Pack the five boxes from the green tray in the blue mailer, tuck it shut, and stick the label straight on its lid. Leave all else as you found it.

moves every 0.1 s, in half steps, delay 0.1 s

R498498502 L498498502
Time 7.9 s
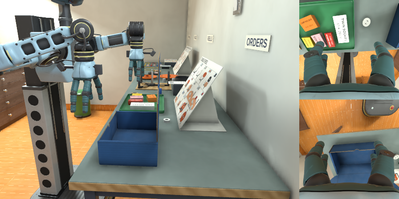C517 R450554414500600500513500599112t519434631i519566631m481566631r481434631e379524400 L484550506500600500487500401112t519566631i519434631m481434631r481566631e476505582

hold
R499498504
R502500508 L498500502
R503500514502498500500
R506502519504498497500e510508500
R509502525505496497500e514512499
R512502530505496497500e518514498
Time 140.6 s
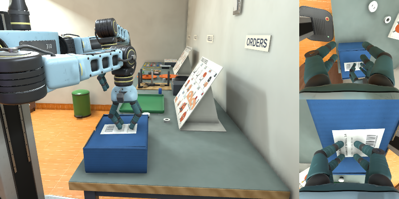C517 R480573414503600500400503501022t519481631i519519631m481519631r481481631e436521350 L465551457511599499599489499060t519538631i519462631m481462631r481538631e462510532

R431500500
R453516500
R480522500
R494522501
R498516500
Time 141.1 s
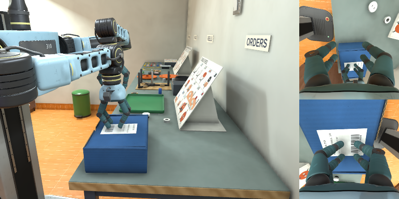C517 R471572414503600500400503501022t519481631i519519631m481519631r481481631e434522347 L465550457511599500599489499060t519538631i519462631m481462631r481538631e462510532

R496508501
R498496500
R497482496
R497480478t500501500e489482484
R497482458e475488470
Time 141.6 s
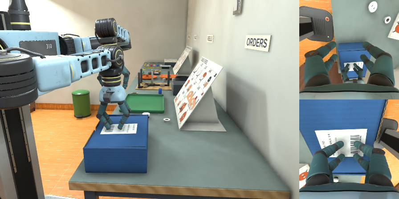C517 R471572414503600500400503501022t519481631i519519631m481519631r481481631e433521346 L466551457511599500599489499060t519538631i519462631m481462631r481538631e462510532

R495498458e476496472
R496514472e484504483
R498522488
R500522498
R500514500
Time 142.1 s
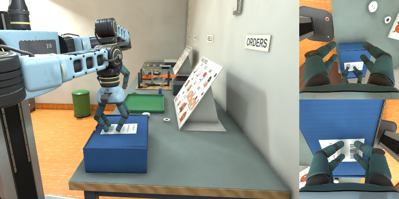C517 R470573408503600500400503501022t519481631i519519631m481519631r481481631e430521342 L465550456511599500599489499060t519538631i519462631m481462631r481538631e462510532

R500508500
R500494500
R500476498t500493500i500507500m500507500r500493500
R500454488t500486500i500514500m500514500r500487500
R496434472t500489500i500511500m500512500r500489500
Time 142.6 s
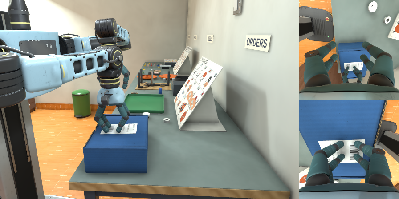C517 R471573408503600500400503501024t519480631i519520631m481520631r481480631e430521342 L465551457511599500599489499060t519538631i519462631m481462631r481538631e462510532

R495424448t500495500m500506500r500494500 L496498501500500500500
R496424423i500502500 L496498501
R497434398
R498444380
R496452372
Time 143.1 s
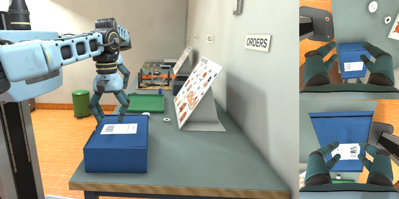C517 R470560398503600500400503501045t519469631i519531631m481531631r481470631e424516337 L465550457511599500599489499060t519538631i519462631m481462631r481538631e462510532

R494458373
R495464387
R495470407e450490474
R498480439e468492484
Re484490493
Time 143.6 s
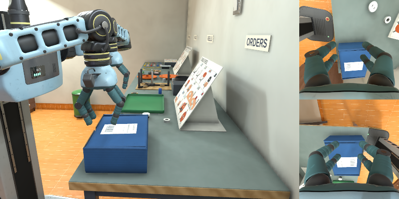C517 R470551373503600501400503501045t519469631i519531631m481531631r481470631e409514327 L465550456511599500599489499060t519538631i519462631m481462631r481538631e462510532

hold
hold
R498498500
hold
hold
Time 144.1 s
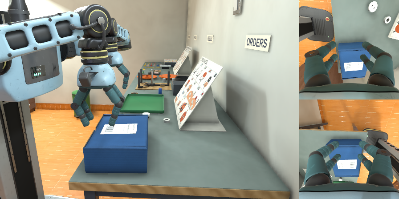C517 R470550371503600500400503501045t519469631i519531631m481531631r481470631e408513327 L465550456511599500599489499060t519538631i519462631m481462631r481538631e462510532

hold
hold
L498500500
hold
hold
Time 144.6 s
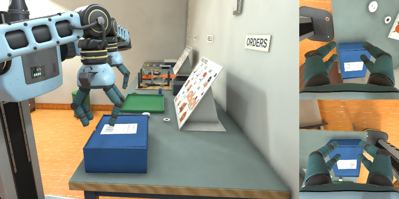C517 R470550371503600500400503501045t519469631i519531631m481531631r481470631e408513327 L465550456511599500599489499060t519538631i519462631m481462631r481538631e462510532

done
